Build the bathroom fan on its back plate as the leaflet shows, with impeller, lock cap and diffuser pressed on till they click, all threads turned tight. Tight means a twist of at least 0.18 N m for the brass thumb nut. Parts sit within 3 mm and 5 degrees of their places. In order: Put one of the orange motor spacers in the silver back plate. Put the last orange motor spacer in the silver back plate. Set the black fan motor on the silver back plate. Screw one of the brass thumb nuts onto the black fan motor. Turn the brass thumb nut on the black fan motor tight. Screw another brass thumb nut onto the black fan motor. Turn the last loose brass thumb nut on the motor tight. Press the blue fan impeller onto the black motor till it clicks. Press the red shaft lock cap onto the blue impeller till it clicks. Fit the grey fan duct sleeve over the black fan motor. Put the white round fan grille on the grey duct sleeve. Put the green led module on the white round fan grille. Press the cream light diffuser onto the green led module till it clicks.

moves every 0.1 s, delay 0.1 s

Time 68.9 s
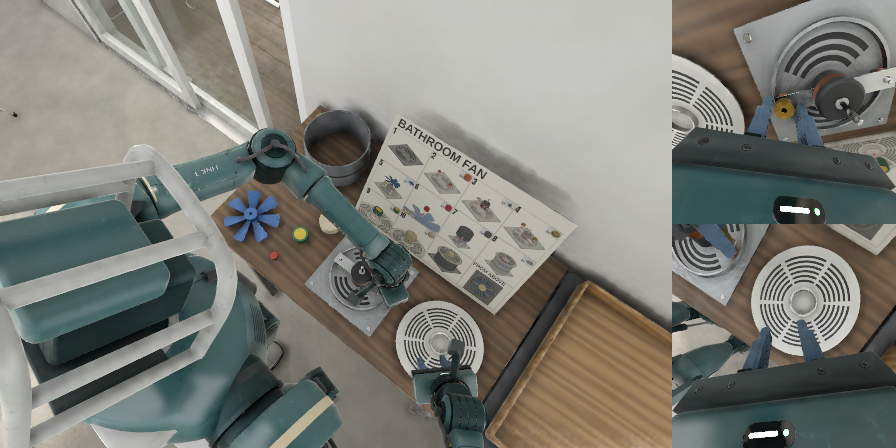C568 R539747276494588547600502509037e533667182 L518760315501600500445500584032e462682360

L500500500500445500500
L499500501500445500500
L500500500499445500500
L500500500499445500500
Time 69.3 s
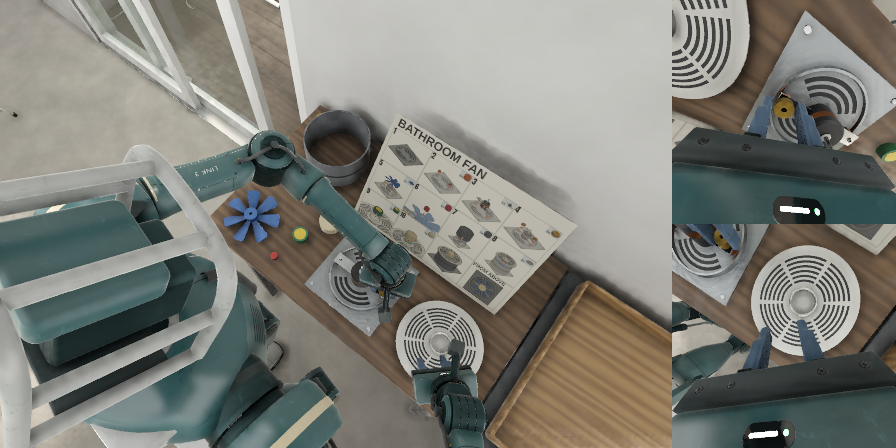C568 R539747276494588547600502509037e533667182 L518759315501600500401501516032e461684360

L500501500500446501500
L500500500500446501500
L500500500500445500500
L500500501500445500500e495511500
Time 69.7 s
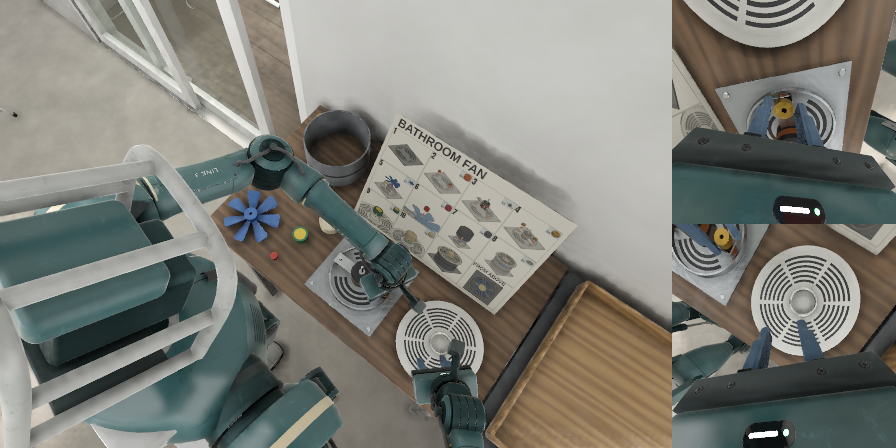C568 R539747276494588547600502509037e533667182 L518760315500600500421500439032e460687360

L500500500500445500500
L500500500500445500500
L500500500500445500500
L500500500500445501500
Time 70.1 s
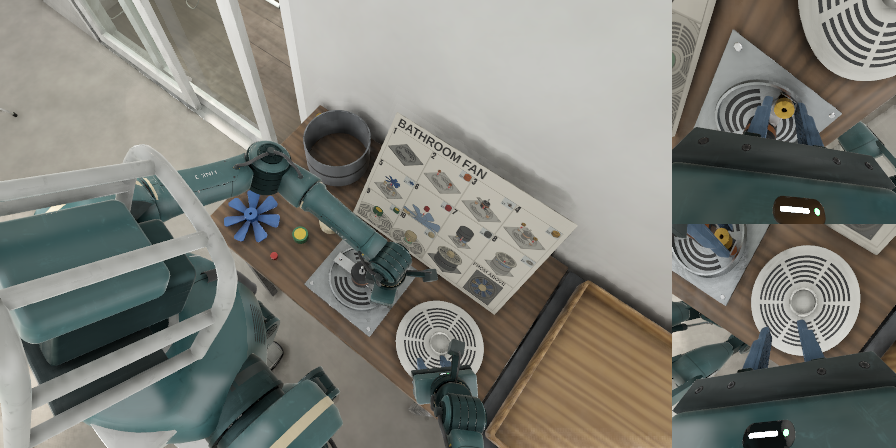C568 R539747276494588547600502509037e533667182 L518760315500600500491500400032e459692359

L500500500500445500500
L500501500500445500500
L500500500500445500500
L500500500500446501500
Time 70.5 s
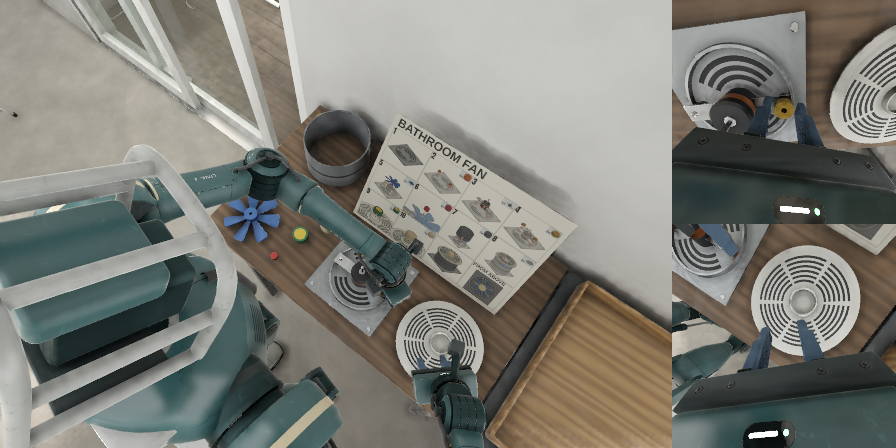C568 R539747276494588547600502509037e533667182 L518760315500600500567500426032e457696358

L500500500500445500500e494514494
L500500500500445500500
L500500500500445500500
L500501500500449500500
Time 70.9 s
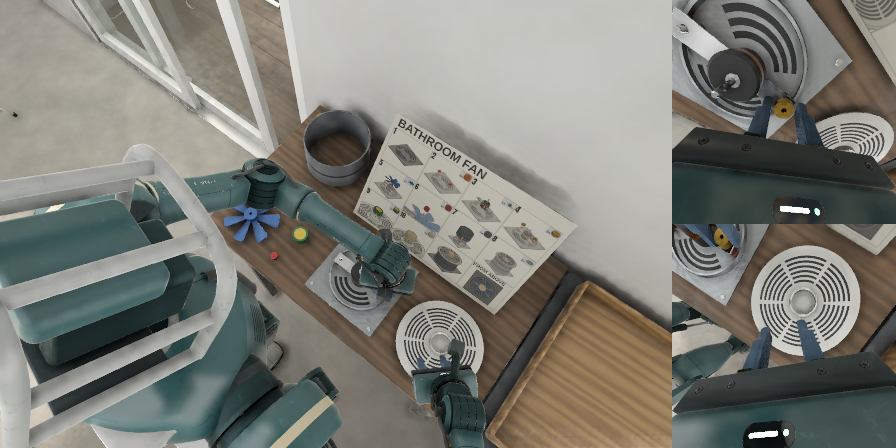C568 R539747276494588547600502509037e533667182 L518760315501600500600499499032e455701355

L500501500500468500500
hold
hold
L500500500500500501468
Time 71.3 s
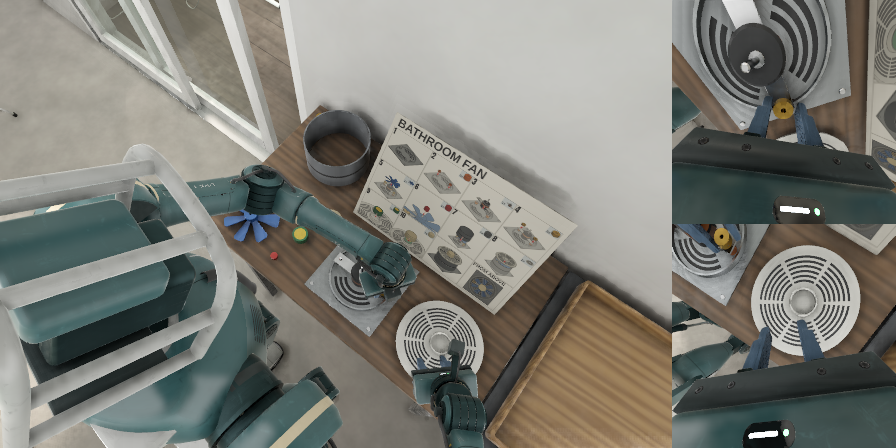C568 R539747276494588547600502509037e533667182 L518760315501600500596499528032e454703354

hold
hold
hold
L500500500500504499500
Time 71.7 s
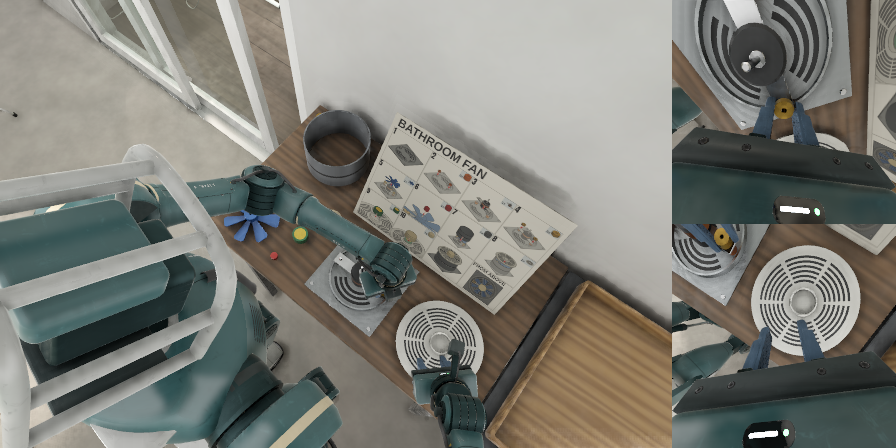C568 R539747276494588547600502509037e533667182 L518760315500600500596500528025e454703354

L500500500500523499500
L500500500500544499500
L500500500500553499500
L500499500500555499500
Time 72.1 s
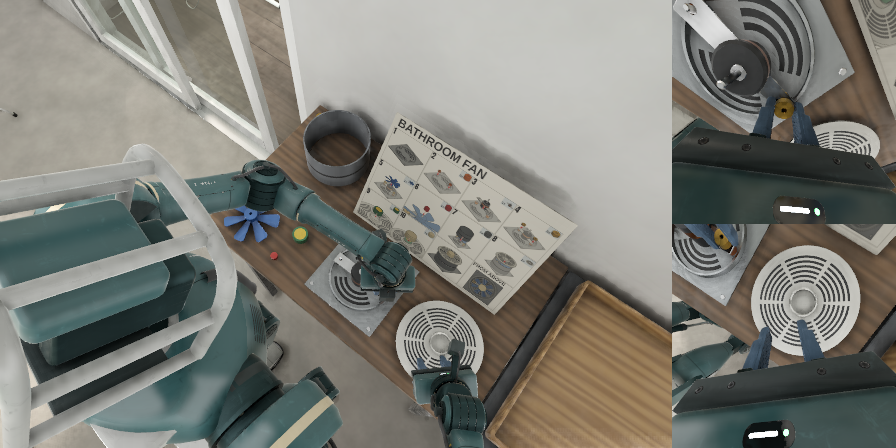C568 R539747276494588547600502509037e533667182 L518760315500600500597500474025e455700356

L500499500500555499500
L500499500500555499500
L500499500500554499500
L500499500500555499500
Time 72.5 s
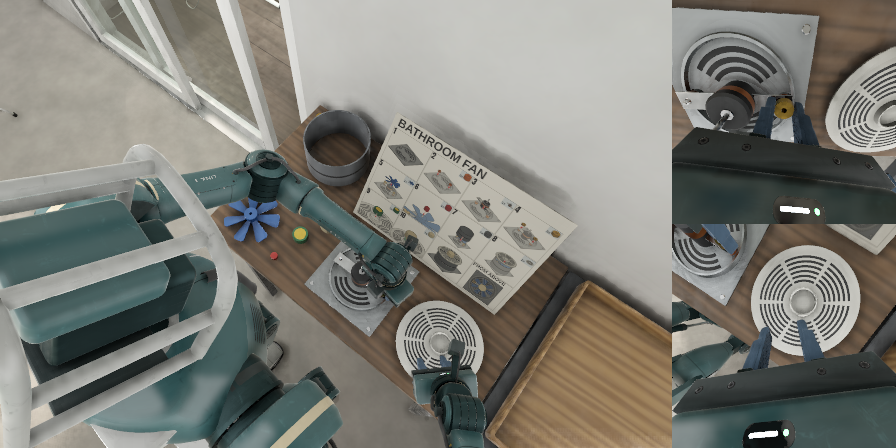C568 R539747276494588547600502509037e533667182 L518760315500600500547500412025e458694358

L500499500500555499500
L500499500500555499500
L500499500500555500500
L500499500500555500500
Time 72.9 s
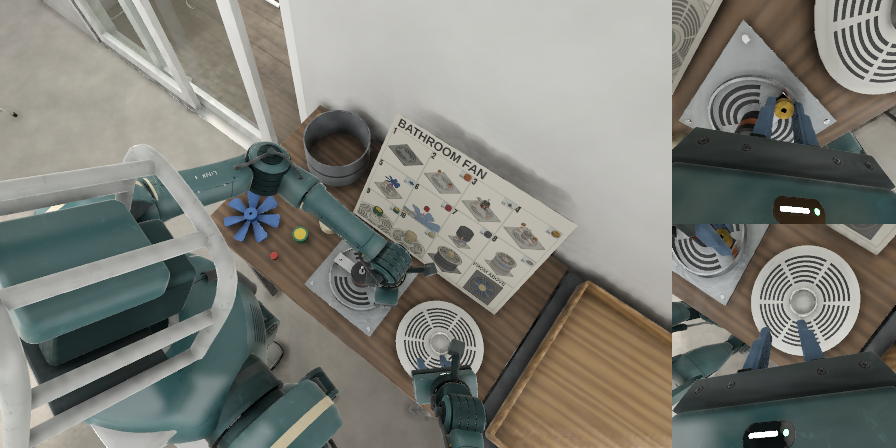C568 R539747276494588547600502509037e533667182 L518760315500600500466500406025e459690359

L500499500500555500500
L500499500500555499500
L500499500500555499500
L500499500500555500500
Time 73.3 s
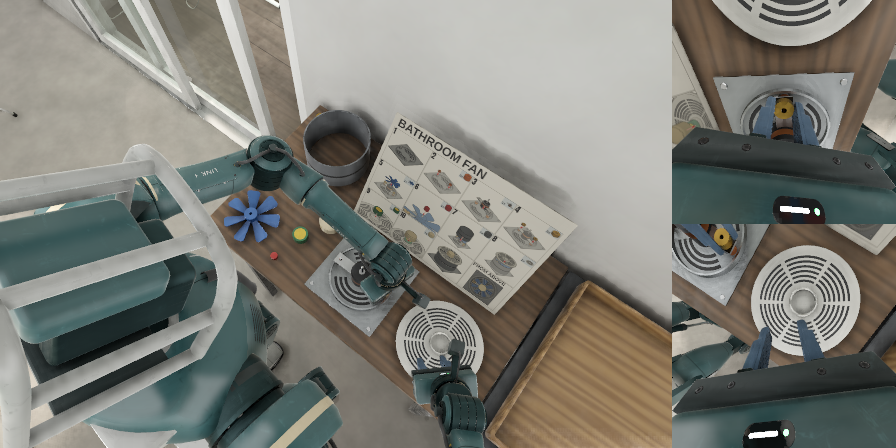C568 R539747276494588547600502509037e533667182 L518760315500600500408500460025e461686360

L500499500500555500500
L500499500500555499500
L500499500500555499500
L500499500500555499500
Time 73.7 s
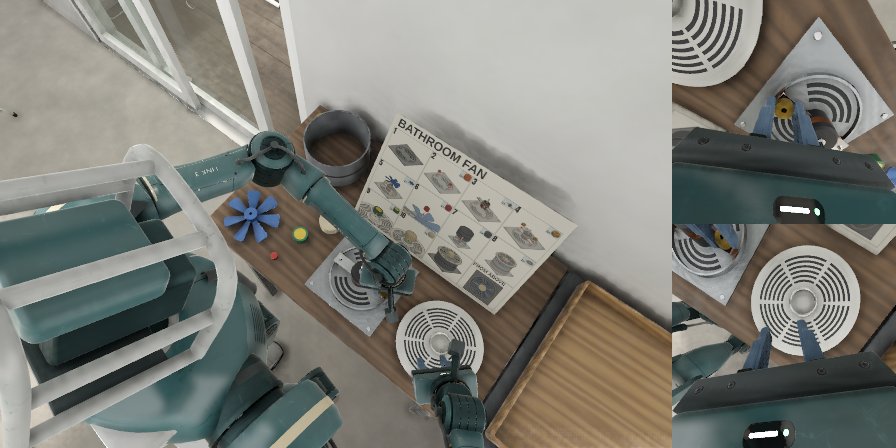C568 R539747276494588547600502509037e533667182 L518760315500600500409500541025e462683360

L500499500500555499500
L501499500500554499500
L501499500500554499500
L501499500500555499500
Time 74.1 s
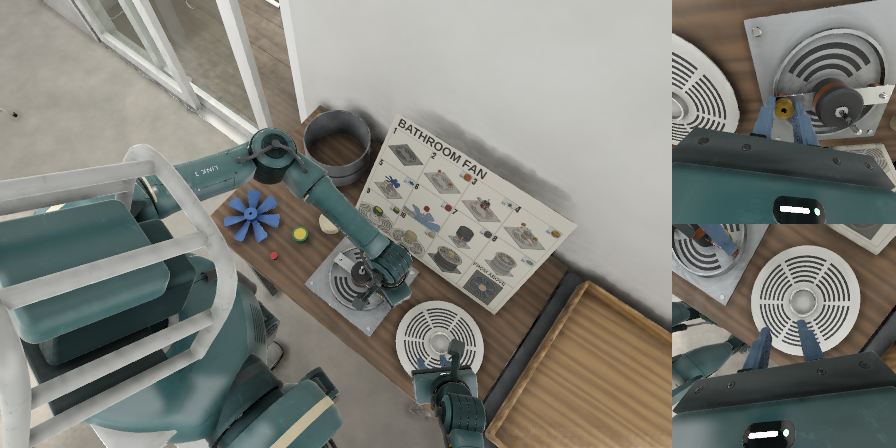C568 R539747276494588547600502509037e533667182 L518760315500600500467500595025e463680360

L501499499500555499500
L501499499500551499500
L501499499500532499500
L501499499500512499500
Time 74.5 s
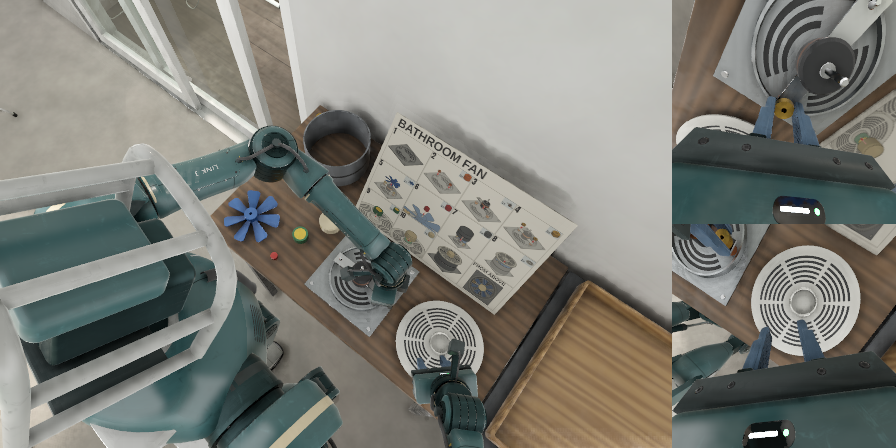C568 R539747276494588547600502509037e533667182 L518760315500600500534500594025e464679360

hold
hold
L501499499500500500510
L501499499500500500508
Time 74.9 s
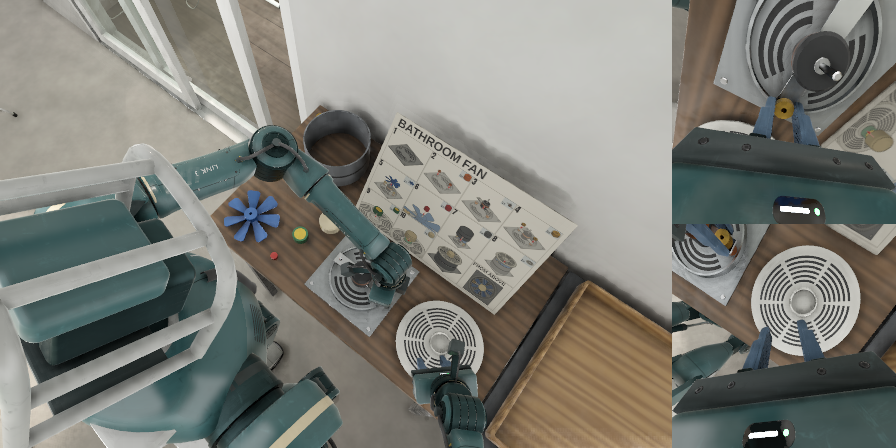C568 R539747276494588547600502509037e533667182 L518760315500600500537500593026e464678360

hold
hold
L499500501500496500500
L499500500500476500500
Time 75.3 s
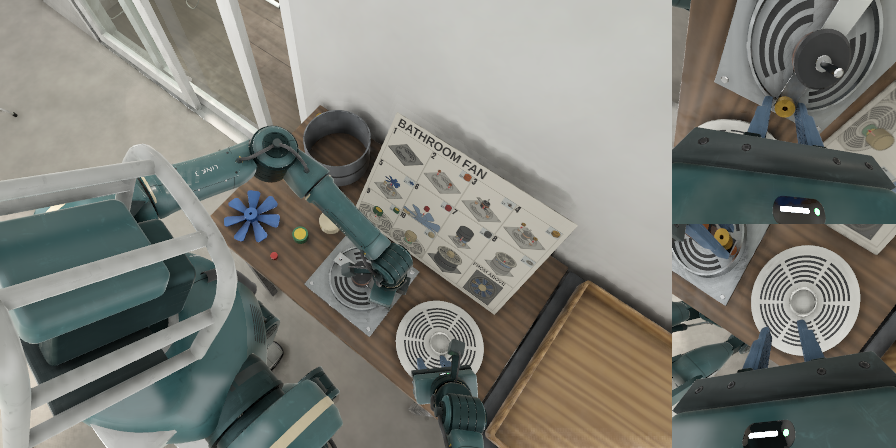C568 R539747276494588547600502509037e533667182 L518760315500600500535500594033e464678360

L500500500500456500500
L500500500499447500500
L500500501499445500500e497509502
L500500500500445500500
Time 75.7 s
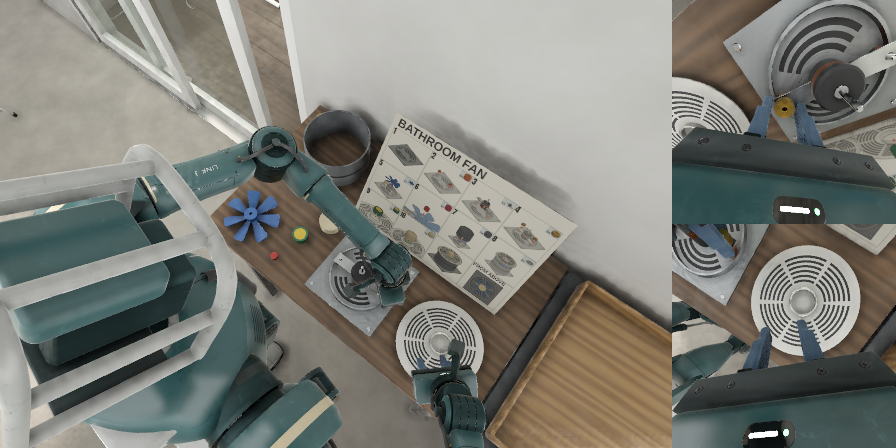C568 R539748276494588547600502509037e533667182 L518760315501600500463500593033e463681360

L500500500500445501500
L500500500500445500500
L499501500500445500500
L500500500500446500500
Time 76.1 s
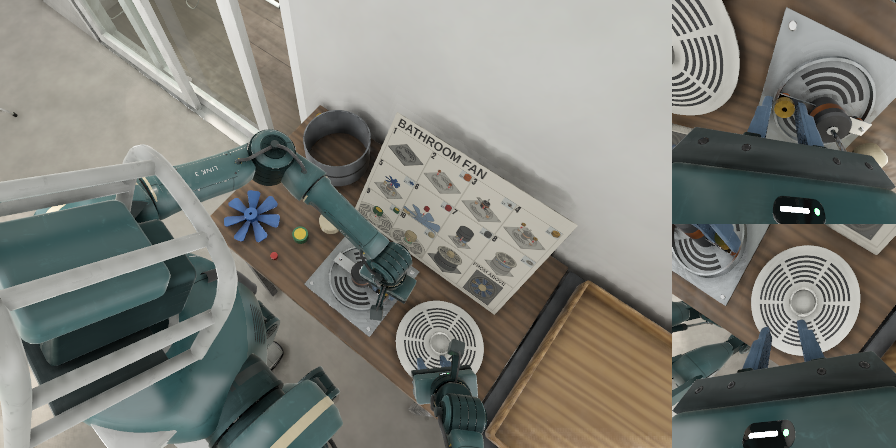C568 R539747276494588547600502509037e533667182 L518760315500600500407500536033e462683360

L500500500500445500500
L500500500500445501500
L500500500499445500500
L500500500500445500500
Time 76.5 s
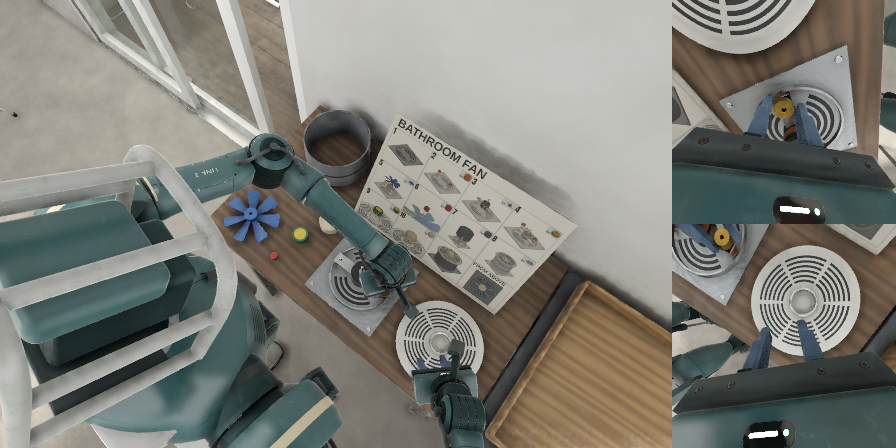C568 R539747276494588547600502509037e533667182 L518760315500600500410500456033e461686360

L500500501500445501500e496511499
L500500500500445500500
L500500500500446500500
L500500499500446500500
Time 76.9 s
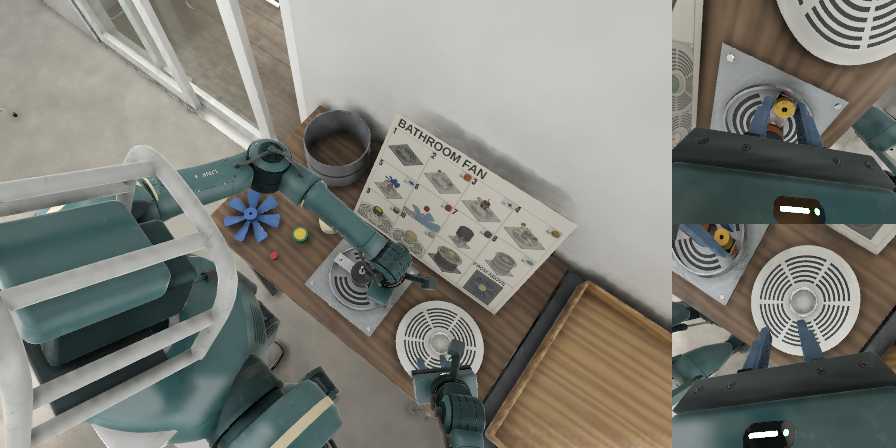C568 R539747276494588547600502509037e533667182 L518760315500600500471500404033e459690360

L500500500500445500500
L500501500500445500500
L500500500500445500500
L500500500500445501500
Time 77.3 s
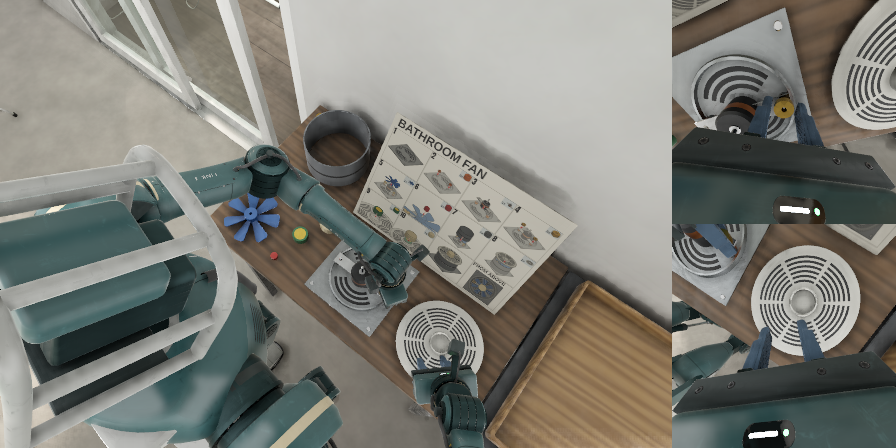C568 R539747276494588547600502509037e533667182 L518760315501600500551500414033e458694359

L500500500500445501500
L500500500500445500500e494514494
L500500500500445500500
L500501500500445500500
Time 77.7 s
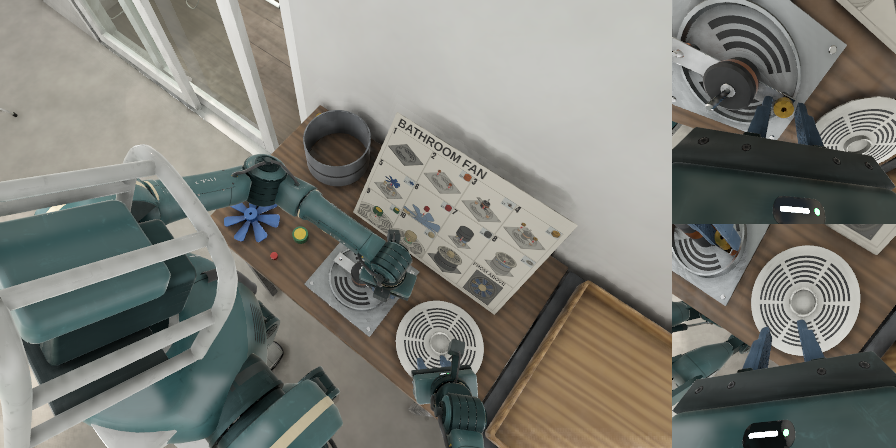C568 R539747276494588547600502509037e533667182 L518760315500600500598500479033e455700356

L500500500500449500500
L500500500500469500500
L500500500500489500500
hold
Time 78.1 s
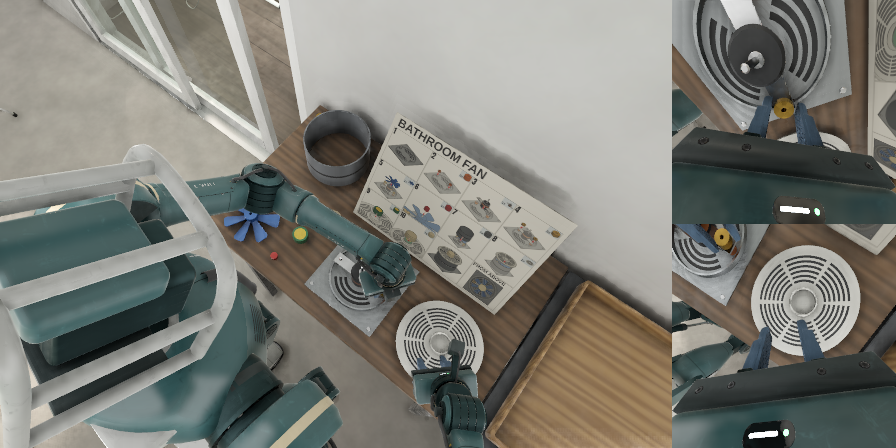C568 R539747276494588547600502509037e533667182 L518760315501600500596499528033e454703355

L500500500500500500468
hold
hold
hold
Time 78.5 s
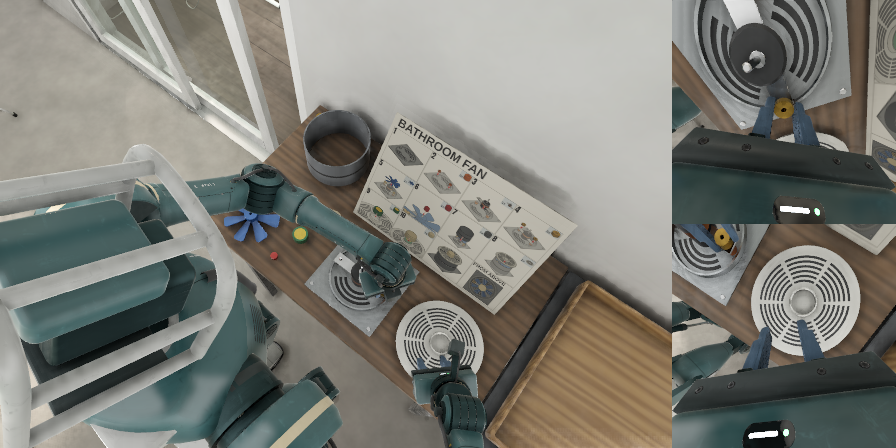C568 R539747276494588547600502509037e533667182 L518760315501600500596499528025e454703355

L500500500500504500500
L500500500500523500500
L500500500500544500500
L500500500500553500500
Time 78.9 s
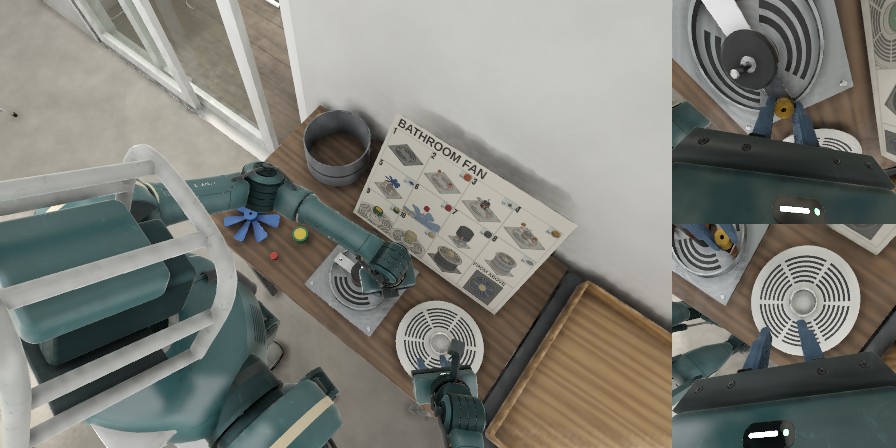C568 R539747276494588547600502509037e533667182 L518760315500600500600500494025e455701356

L500500500500555500500
L500500500500555499500
L500500500500555499500
L500500500500555499500
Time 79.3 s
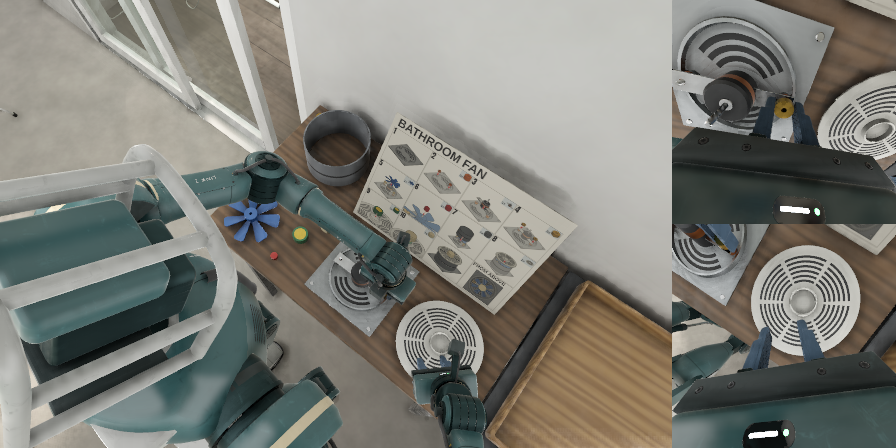C568 R539747276494588547600502509037e533667182 L518760315500600500564500423025e457695358

L500500500500555499500
L500500500500555499500
L500499500500555499500
L500499500500555500500
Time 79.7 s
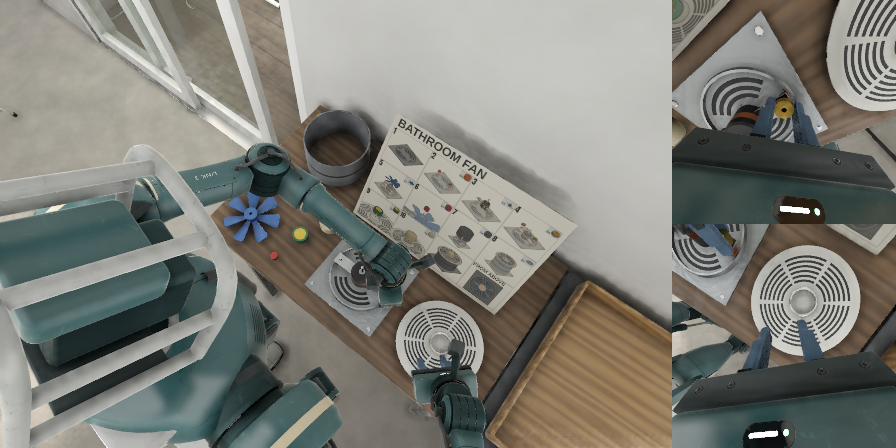C568 R539748276494588547600502509037e533667182 L518760315500600500487500401025e459691359

L500499500500555500500
L500499500500555499500
L500499500500555499500
L500499500500554499500
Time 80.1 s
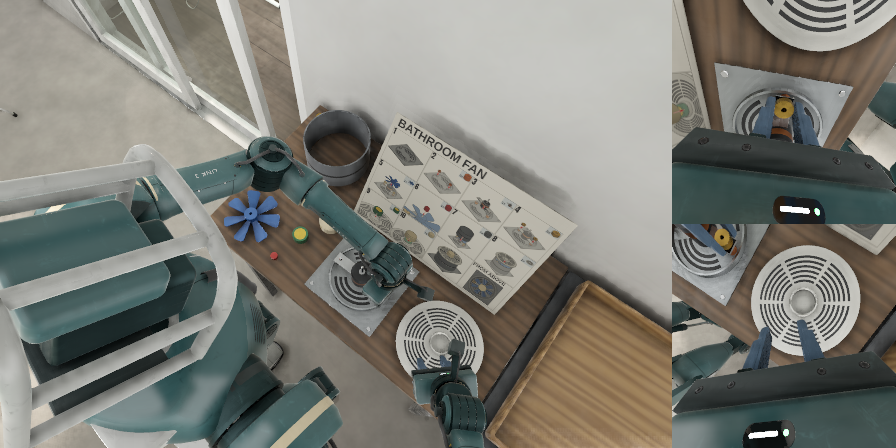C568 R539747276494588547600502509037e533667182 L518760315500600500418500443025e460687360

L500499500500555499500
L500499500500555499500
L500499500500555499500
L500499500500555499500
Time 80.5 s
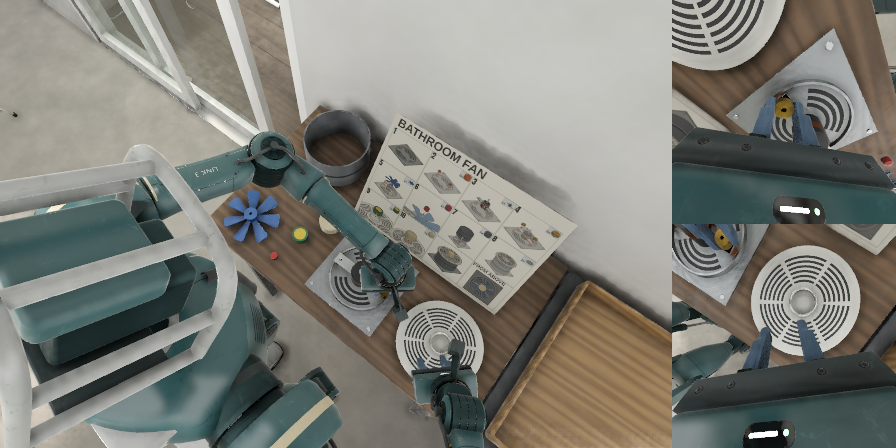C568 R539747276494588547600502509037e533667182 L518760315500600500402500521025e462683360

L500499500500555499500
L501499500500555499500
L501499500500555499500
L501499500500555499500
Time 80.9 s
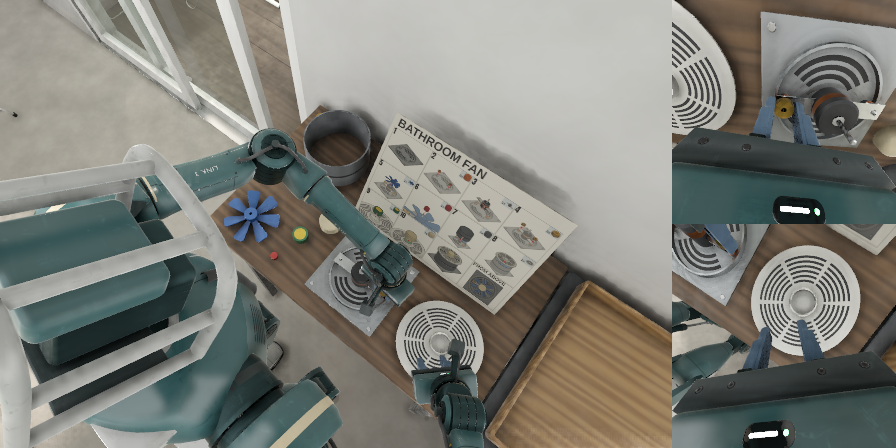C568 R539747276494588547600502509037e533667182 L518760315499600500449500586025e463681360

L501499500500555499500
L500499499500556499500
L499499499500553499500
L499499499500534500500
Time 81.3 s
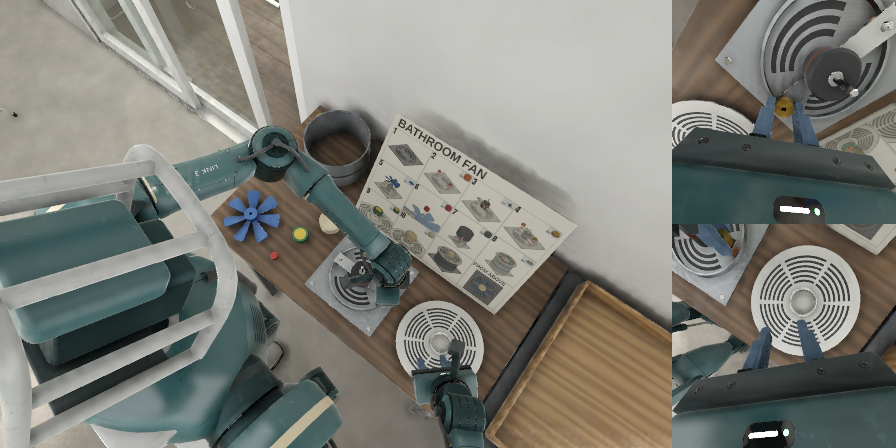C568 R539747276494588547600502509037e533667182 L518760315501600500526500597026e463679360

hold
hold
hold
L500499499500501500510
hold
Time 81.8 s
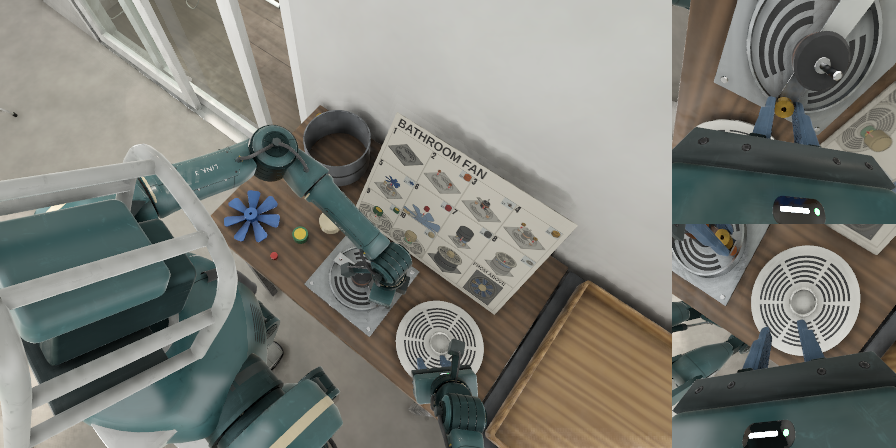C568 R539747276494588547600502509037e533667182 L518760315500600500536499593025e464678360

hold
hold
L500501501500487500500
L500501501500465500500
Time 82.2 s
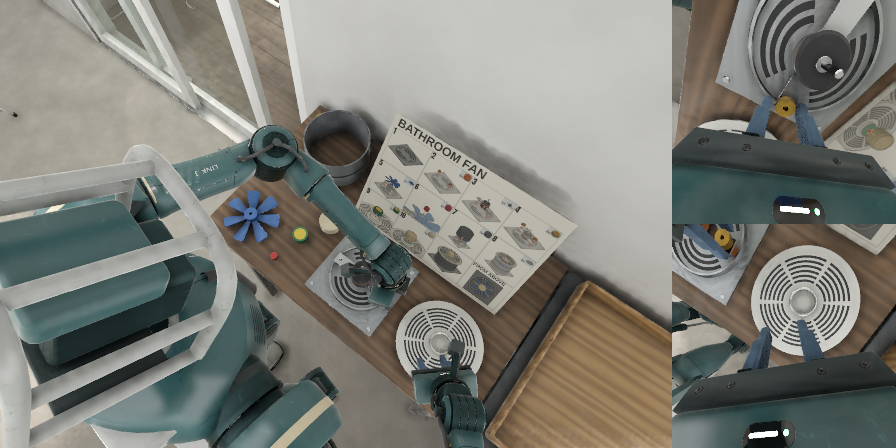C568 R539747276494588547600502509037e533667182 L518759315500600500534500594035e464678360

L500500501500450500500
L500500500499445500500
L500500500499445500500
L500500500500445501500e497509500
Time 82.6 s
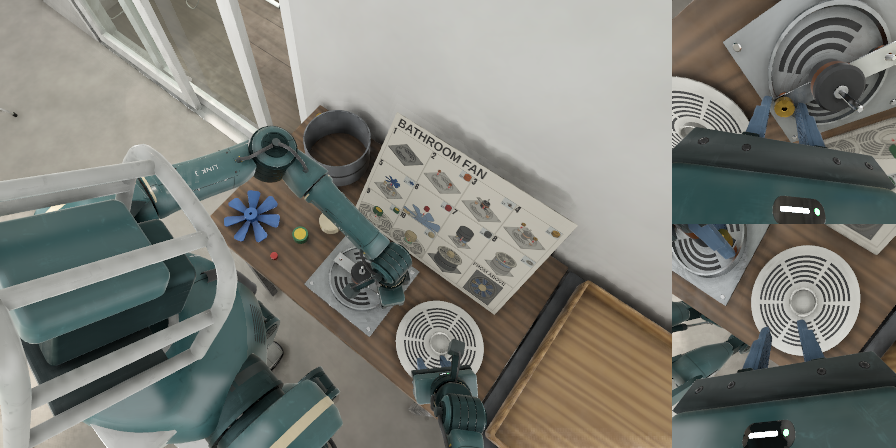C568 R539747276494588547600502509037e533667182 L518760315501600500463500593035e463680360

L500500500500445501500
L500500500500444500500
L500500500500444500500
L500500500500445500500
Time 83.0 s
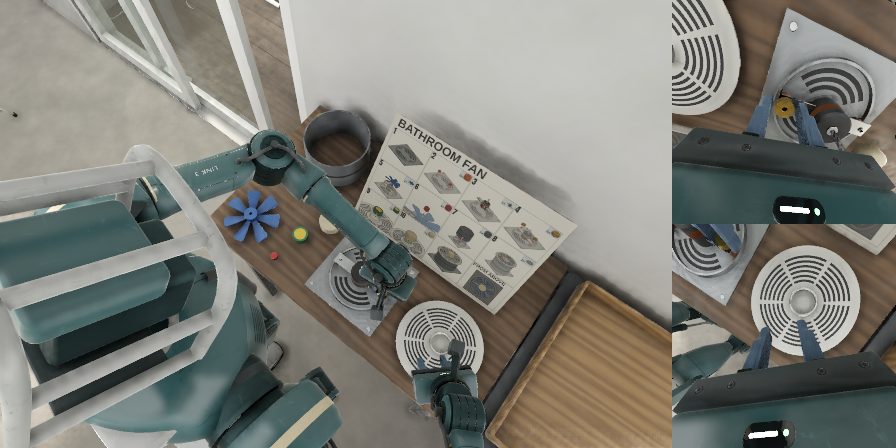C568 R539747276494588547600502509037e533667182 L518760315500600500406500535035e462684360

L500496500500457500500
L500489500500479500500
L500476500
L499463501
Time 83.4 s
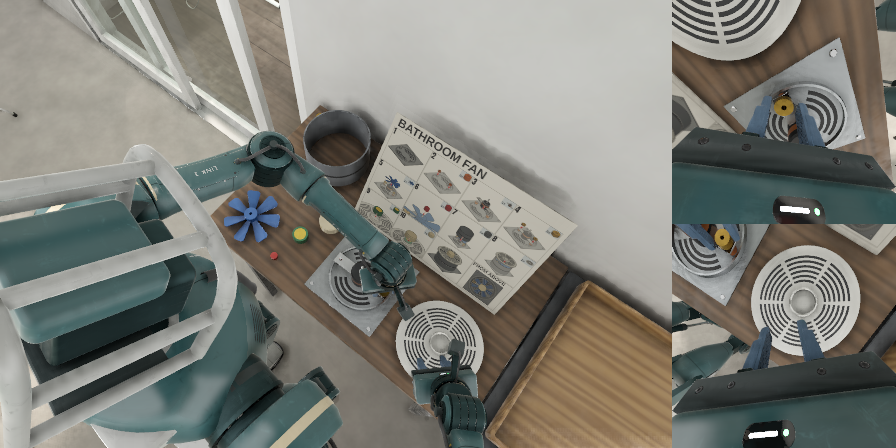C568 R539747276494588547600502509037e533667182 L518756315501600500401501486035e461682361

L495458507499498500500
L487461517498495498500
L479473529497492497500
L474489537496489496500
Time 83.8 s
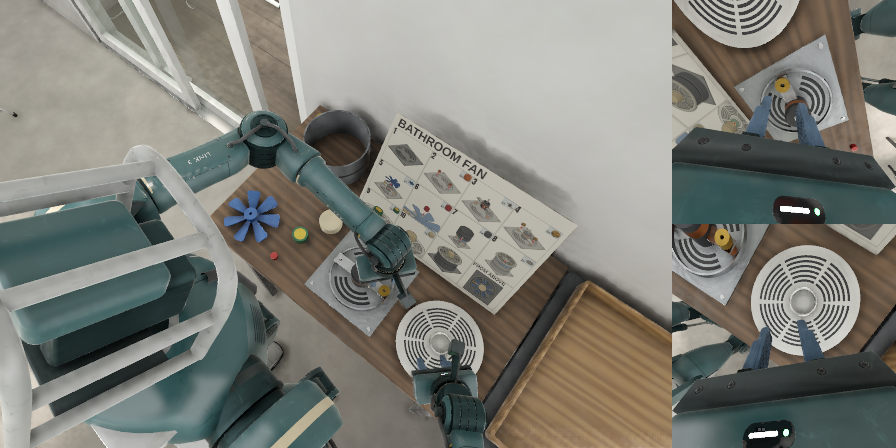C568 R539748275494588547600502509037e533667182 L514739319503600498402503481035e455674373

L471500540495486495500
L470503541494485495500
L470503541494485495504
L471502541495485494500
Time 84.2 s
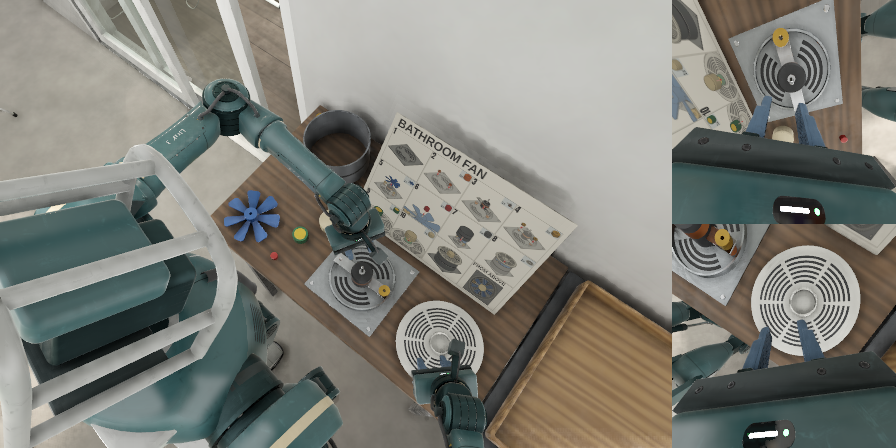C568 R539747276494588547600502509037e533667182 L501739336512599492409508460035e432675389

L471503540495485494500
L472503539494485495500
L473502539494485495500
L473502539494484494500
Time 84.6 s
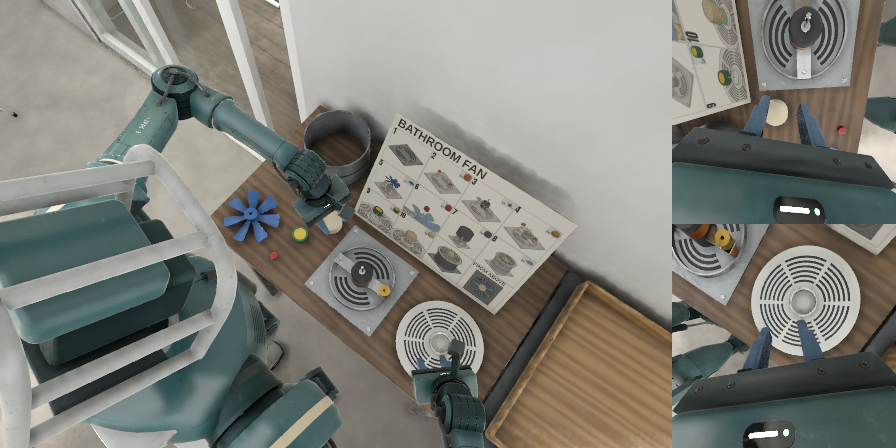C568 R539747276494588547600502509037e533667182 L487740353523597488421512440039e406676396

L473502538494484494500
L474502538495485494500
L474502539495485494500
L474502539494484494500
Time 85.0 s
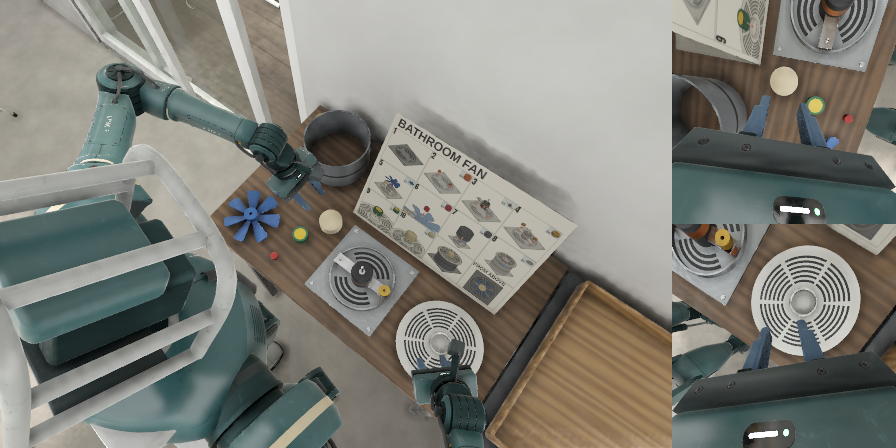C568 R539747276494588547600502509037e533667182 L475740369536593488439513422039e381674394

L475502540494484494500
L476503541494485494500
L479504544495485494500
L482504547495484494500
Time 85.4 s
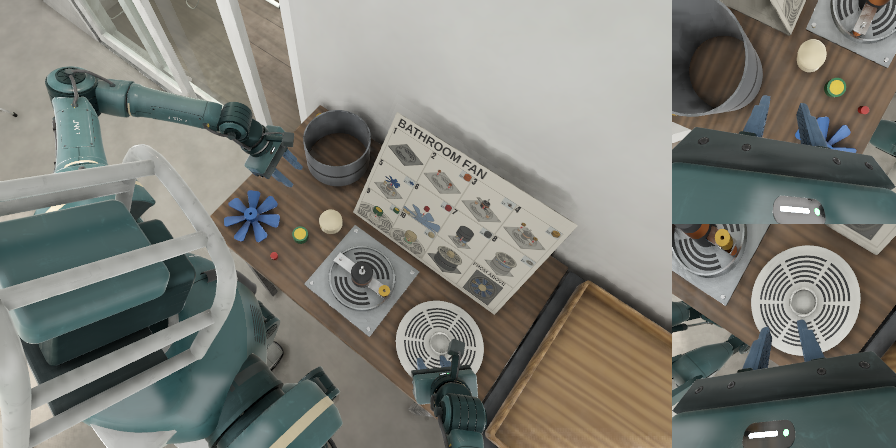C568 R539747276494588547600502509037e533667182 L463741386547588490460511409039e364670388

L487505549494484494500
L493507551494485494500
L502508552495486494500
L510509552495486495500
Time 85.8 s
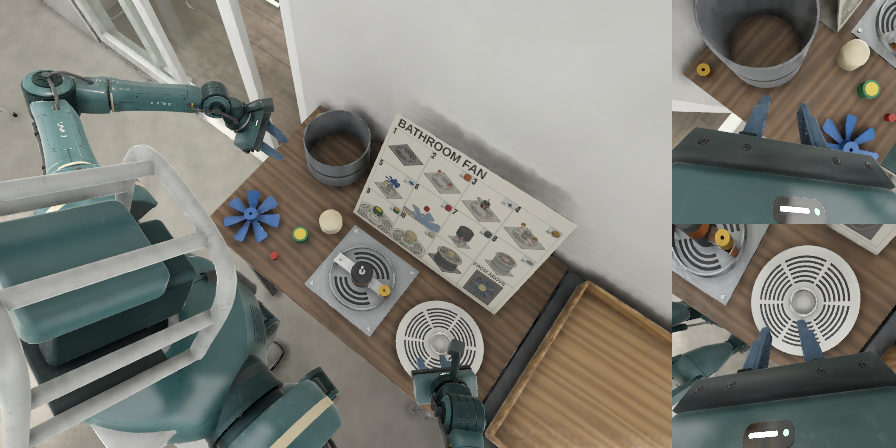C568 R539747276494588547600502509037e533667182 L457744407557582495483506402039e361670387

L515511550496486495500e523510509
L519511549496488495500
L524512544498492497500
L529517535499496499500
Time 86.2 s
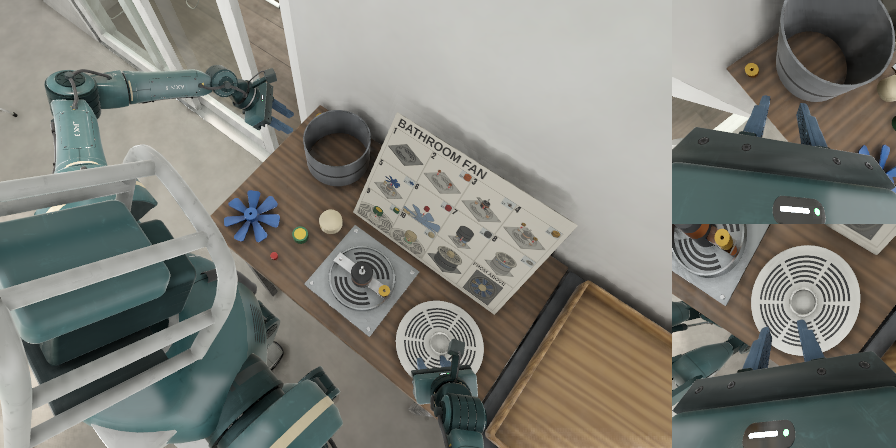C568 R539747276494588547600502509037e533667182 L463749430563577502502500400039e373676391

L531517524
L528515513
L522512506
L517509504
